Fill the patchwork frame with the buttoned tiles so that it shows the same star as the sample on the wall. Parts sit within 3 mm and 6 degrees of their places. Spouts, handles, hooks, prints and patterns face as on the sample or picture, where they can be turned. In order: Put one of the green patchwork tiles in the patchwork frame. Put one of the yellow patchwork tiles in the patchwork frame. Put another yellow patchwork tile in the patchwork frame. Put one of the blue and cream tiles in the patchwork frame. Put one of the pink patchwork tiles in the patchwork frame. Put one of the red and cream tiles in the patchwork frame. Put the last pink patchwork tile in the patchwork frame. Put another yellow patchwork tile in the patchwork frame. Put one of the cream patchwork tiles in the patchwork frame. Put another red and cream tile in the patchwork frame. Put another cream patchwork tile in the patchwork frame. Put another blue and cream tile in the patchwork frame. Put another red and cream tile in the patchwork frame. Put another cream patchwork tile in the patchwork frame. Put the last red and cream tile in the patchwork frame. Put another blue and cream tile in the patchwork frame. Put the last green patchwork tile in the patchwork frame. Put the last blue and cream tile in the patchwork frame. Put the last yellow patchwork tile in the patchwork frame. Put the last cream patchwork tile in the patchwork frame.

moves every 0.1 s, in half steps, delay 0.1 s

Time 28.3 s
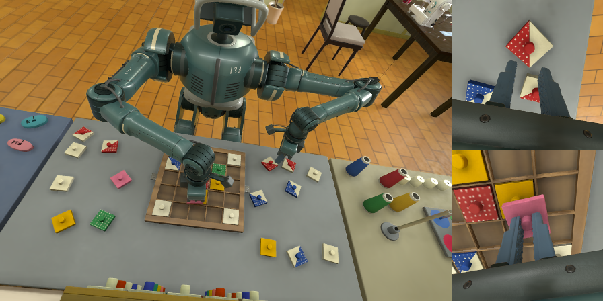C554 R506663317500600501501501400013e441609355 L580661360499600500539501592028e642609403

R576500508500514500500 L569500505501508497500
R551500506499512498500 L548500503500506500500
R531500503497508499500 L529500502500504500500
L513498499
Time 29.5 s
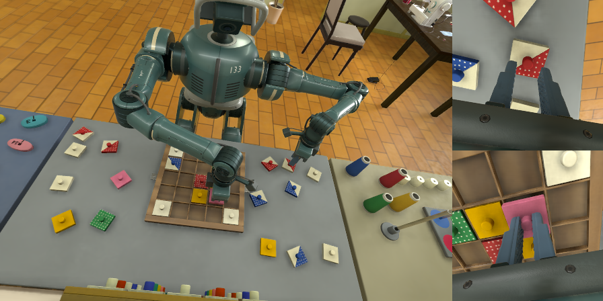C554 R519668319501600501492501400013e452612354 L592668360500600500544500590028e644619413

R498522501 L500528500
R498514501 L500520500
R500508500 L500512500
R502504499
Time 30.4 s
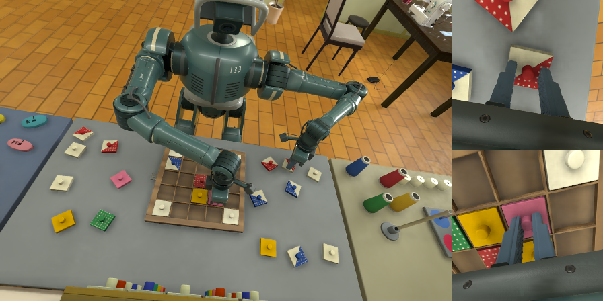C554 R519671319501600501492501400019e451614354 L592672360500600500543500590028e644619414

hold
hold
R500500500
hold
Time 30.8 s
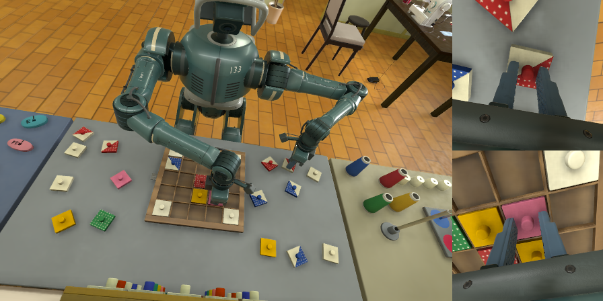C554 R519671319501600501492501400028e451614354 L592672360500600500543500590015e644619414

hold
L500498500
R500492500 L500490500
R498480501 L496480497
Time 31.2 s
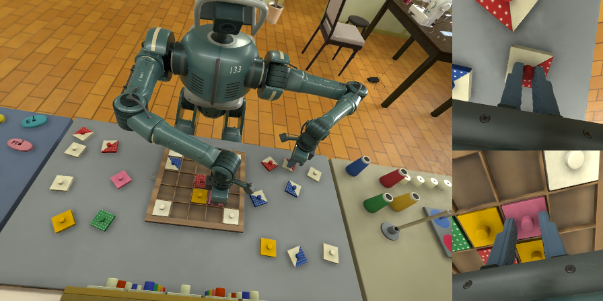C554 R519671319501600501492501400028e451614354 L592671360500600500543500590013e644619414

R486466503500506500500 L485466490500498500500
R469460506500512500500 L470456478500494500500
R443466509500516500500 L446462461500492500500
R422478511500518500500 L426476445500490500500e465430400
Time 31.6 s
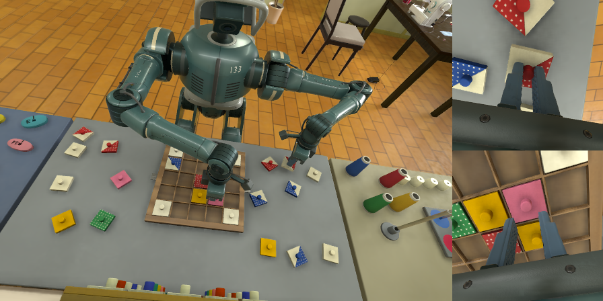C554 R512663320501600500485501401028e444610355 L585664355500600500540500592013e642611404

R411492513500520500500 L418490438500490500500
R409498514500522500500 L415498437500490500500
R408500516501522502500 L416500439498488501500
R410500515501522502500 L416500439498488501500
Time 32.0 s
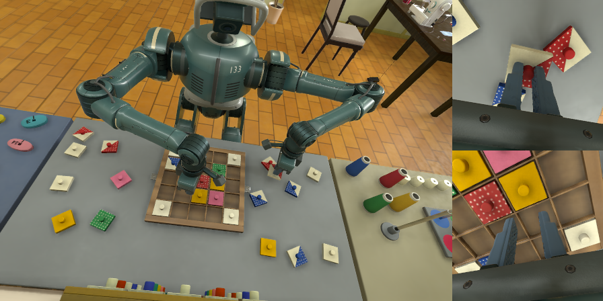C554 R493662323501600500469500405028e426609359 L567663342501600500532500595013e630599382

R408500515500522500500 L417500436498488501500e424466421
R409500514500522500500 L418500438498488501500
R410500515501522502500 L419500440498490501500
R410500515501522502500 L418500438500490500500
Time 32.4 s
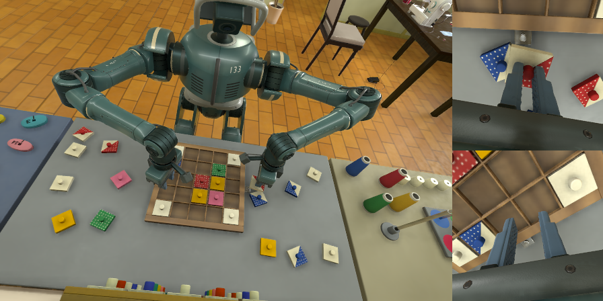C554 R473662326500600500454500411028e409610368 L549663329500600500524500597013e613593365

R410502515502520499500 L417500436500490500500
R410500515502520499500 L418500438498488501500
R409500514501522502500e445498553 L418498438498488501500e409500459
R414500514501522502500 L420498439498490501500
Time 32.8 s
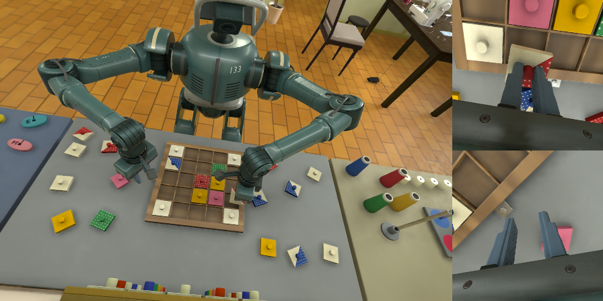C554 R453662329500600500440500420028e396610379 L531663316500600501516499599013e593593354

R423500513500520500500 L430500448498490501500
R435500511500520500500 L442500457498490501500
R456500506501516502500 L460500469498492501500
R472500504501510502500 L478500480
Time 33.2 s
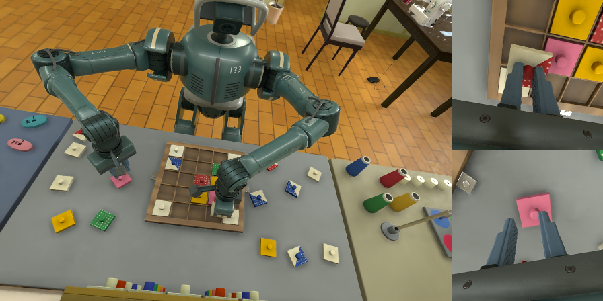C554 R439662331500600500429500429028e389611388 L518663306500600500509500600013e578596349

R488500502 L492500490500498500500
R497500502500502500500
L500500500
R502500499
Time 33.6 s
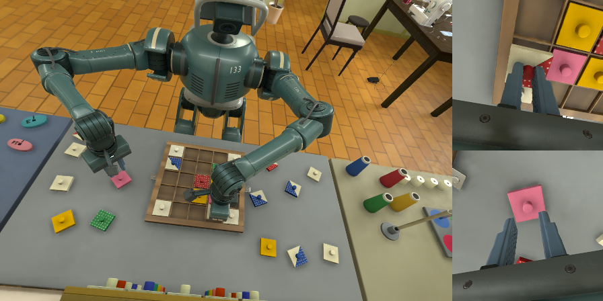C554 R437662331500600500428500431028e388611389 L516663305500600500508500600013e576596349

hold
hold
R502510499 L500506500
R501522497 L500514500499498498500
R501534497498500501500 L500524500
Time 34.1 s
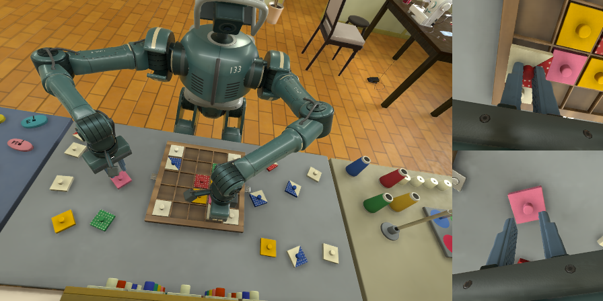C554 R438664331500600500428500431028e388612389 L516664305500600500507500600013e576597349

R499538498 L500526500
R500534500 L500524500
R500528500 L500520500
R500520500 L500514500
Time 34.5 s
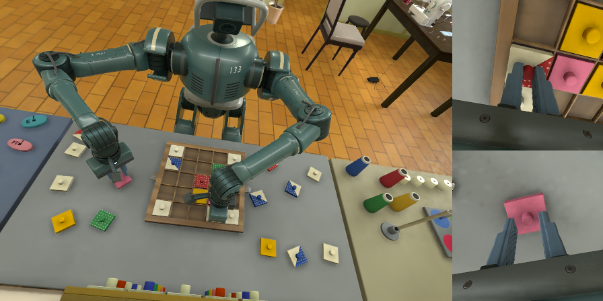C554 R438671331500600500428499431028e388615389 L516669305501600500507500600013e576599348

R500514500 L500508500
hold
hold
R500500500500500500472 L500500500500500500515
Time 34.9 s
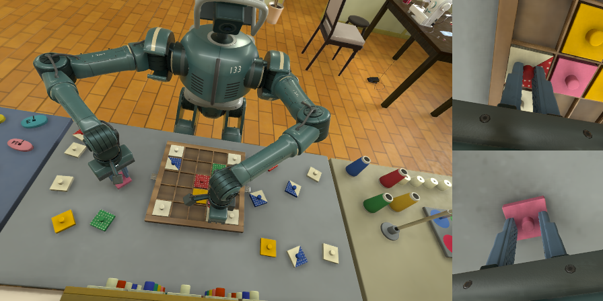C554 R438673331500600500428500431028e388616389 L516670305501600500507500600013e576600348

hold
hold
hold
hold
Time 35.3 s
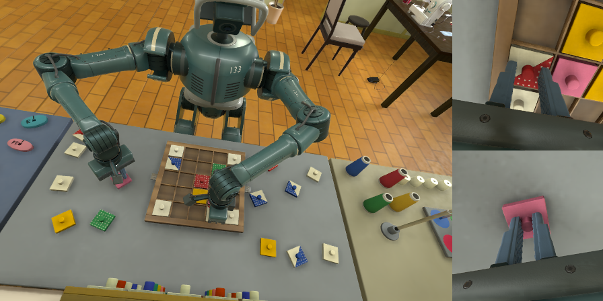C554 R438673331500600500428500431013e388616389 L516670305501600500507500600028e576600348

hold
R500498500
R500490500 L501492502
R503478501 L503482501
R515464506500508500500 L510468494
R534456511500518500500 L524460486498502501500
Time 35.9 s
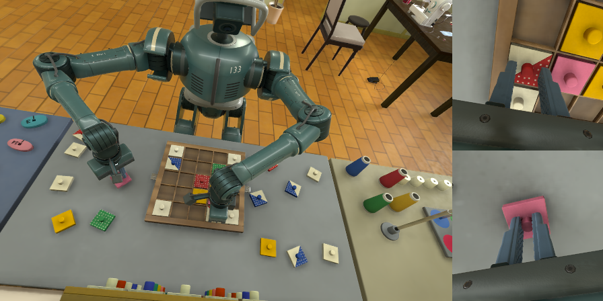C554 R438670331500600500427500431013e388614388 L517668305501600500507500600028e577598348

R560462517500528500500e519478476 L547466474
R583476525500534500500e530480463 L567478465500502500500
R596490529500538500500e536484457 L576490460
R599498530500538500500e541486454 L578498459500504500500
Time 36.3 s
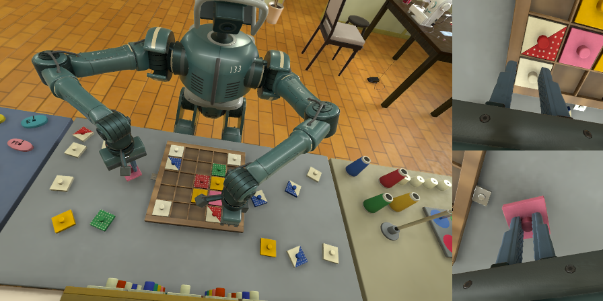C554 R452663336499600500414499449013e394610381 L528661299500600499508501600028e584597350

R597500531500538500500 L578500459
R596498529500538500500 L578500459500502500500
R596500529499540498500 L578500459499502498500
R593500528499538498500 L576500460499504498500
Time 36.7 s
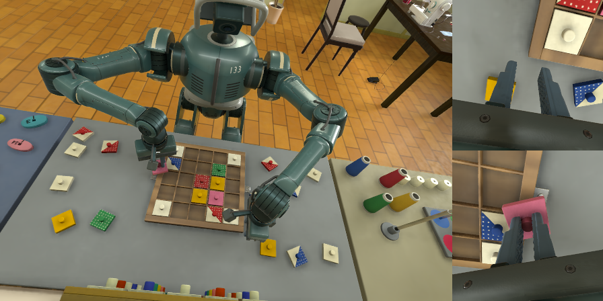C554 R474663342499600500403499475013e406608371 L545661290500600500510500599028e589600351

R584500527499538498500 L566500463e507506501
R569500521500536500500 L554500470500502500500
R547502515502528499500 L537500480
R530500509501518497500 L523500487
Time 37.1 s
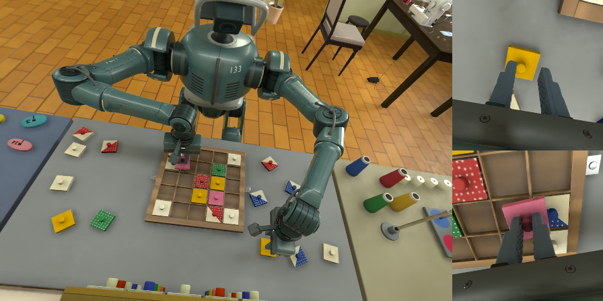C554 R490663348499600500400499501013e417606363 L558661283500600500512500599028e590601351

R514500504499510498500 L510500494
hold
hold
hold
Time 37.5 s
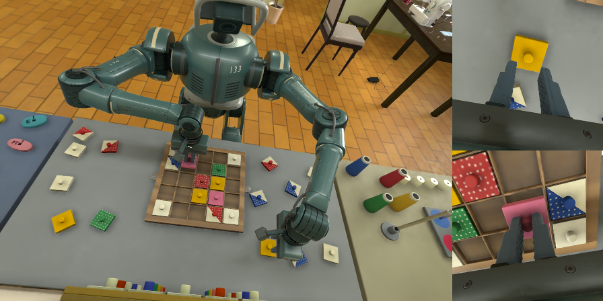C554 R493663349500600500400500508013e418606363 L560661282500600500512500599028e590602350

R499506498 L498510501500502500500
R498514497 L498522501
R498522497 L498534501
R499526498501500497500 L500538500
R498524501 L500536500
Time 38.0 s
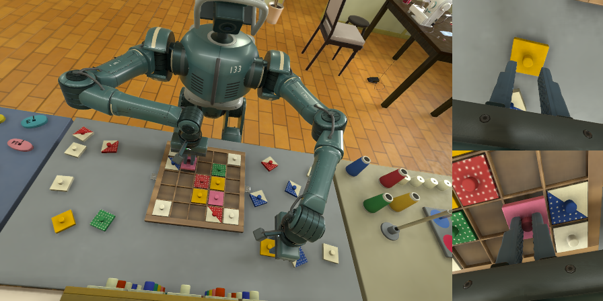C554 R493667348500600500400500508013e418609363 L560667282500600500513500599028e591605350

R498520501500500500500 L500530500
R500514500 L500520500
R502510499 L500512500
L500504500
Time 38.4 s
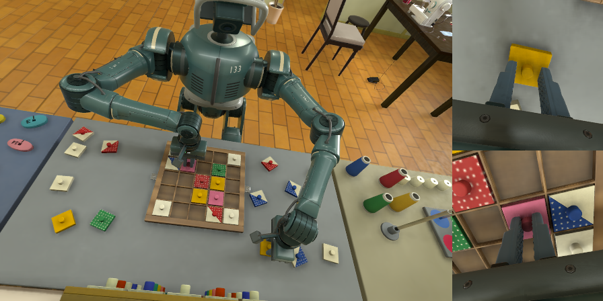C554 R493671348501600500400501508013e418610362 L560672282500600500513500599028e591607350

hold
R500500500500500500515 L500500500500500500472
hold
hold
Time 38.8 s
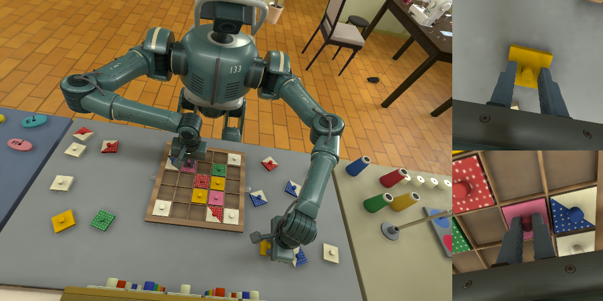C554 R493671348500600500400500508018e418610362 L560673282500600500513500599018e591607350

hold
R500498500 L500498500
R500488500 L500492500
R496478500 L498480501
